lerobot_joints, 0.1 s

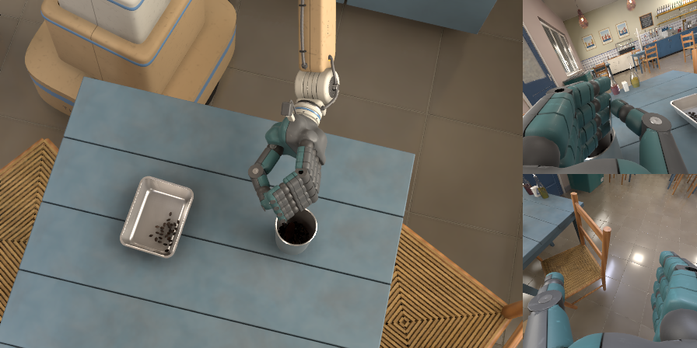R joints 14 28 93 57 -60 55, 636 -260 969, 65 47 -60, 59 -80 1, 156, tips 0 -96 181, 43 93 184, 14 93 184, -14 93 184, -43 93 184. L joints -9 41 54 18 43 98, 471 663 903, 99 14 5, 15 -93 -32, 0, tips 0 13 179, 43 -9 183, 14 -9 183, -14 -9 183, -43 -9 183. Torso joints 618. Camera 974 802 2499, -32 -11 -94, -46 89 5
{"right_j1.pos": 14.0, "right_j2.pos": 28.2, "right_j3.pos": 93.3, "right_j4.pos": 56.8, "right_j5.pos": -60.0, "right_j6.pos": 55.5, "right_grip.pos": 100, "right_thumb_x.pos": 0.0, "right_thumb_y.pos": -95.8, "right_thumb_z.pos": 180.6, "right_index_x.pos": 42.7, "right_index_y.pos": 92.9, "right_index_z.pos": 183.7, "right_middle_x.pos": 14.2, "right_middle_y.pos": 92.9, "right_middle_z.pos": 183.7, "right_ring_x.pos": -14.2, "right_ring_y.pos": 92.9, "right_ring_z.pos": 183.7, "right_little_x.pos": -42.7, "right_little_y.pos": 92.9, "right_little_z.pos": 183.7, "left_j1.pos": -9.3, "left_j2.pos": 40.6, "left_j3.pos": 54.2, "left_j4.pos": 17.8, "left_j5.pos": 43.1, "left_j6.pos": 98.4, "left_grip.pos": 0, "left_thumb_x.pos": 0.0, "left_thumb_y.pos": 13.5, "left_thumb_z.pos": 179.2, "left_index_x.pos": 42.7, "left_index_y.pos": -8.8, "left_index_z.pos": 182.9, "left_middle_x.pos": 14.2, "left_middle_y.pos": -8.9, "left_middle_z.pos": 182.9, "left_ring_x.pos": -14.2, "left_ring_y.pos": -8.8, "left_ring_z.pos": 182.9, "left_little_x.pos": -42.7, "left_little_y.pos": -8.8, "left_little_z.pos": 182.8, "t1.pos": 617.8}

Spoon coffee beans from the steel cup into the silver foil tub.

{"right_j1.pos": 14.1, "right_j2.pos": 28.2, "right_j3.pos": 93.3, "right_j4.pos": 56.8, "right_j5.pos": -60.1, "right_j6.pos": 55.4, "right_grip.pos": 100, "right_thumb_x.pos": 0.0, "right_thumb_y.pos": -95.8, "right_thumb_z.pos": 180.6, "right_index_x.pos": 42.7, "right_index_y.pos": 92.8, "right_index_z.pos": 183.7, "right_middle_x.pos": 14.2, "right_middle_y.pos": 92.8, "right_middle_z.pos": 183.7, "right_ring_x.pos": -14.2, "right_ring_y.pos": 92.8, "right_ring_z.pos": 183.7, "right_little_x.pos": -42.7, "right_little_y.pos": 92.8, "right_little_z.pos": 183.7, "left_j1.pos": -7.9, "left_j2.pos": 39.5, "left_j3.pos": 51.2, "left_j4.pos": 16.1, "left_j5.pos": 45.5, "left_j6.pos": 91.0, "left_grip.pos": 0, "left_thumb_x.pos": 0.0, "left_thumb_y.pos": -2.7, "left_thumb_z.pos": 172.1, "left_index_x.pos": 42.7, "left_index_y.pos": -1.0, "left_index_z.pos": 179.2, "left_middle_x.pos": 14.2, "left_middle_y.pos": 3.0, "left_middle_z.pos": 177.9, "left_ring_x.pos": -14.2, "left_ring_y.pos": 1.8, "left_ring_z.pos": 178.0, "left_little_x.pos": -42.7, "left_little_y.pos": 2.0, "left_little_z.pos": 177.9, "t1.pos": 617.7}
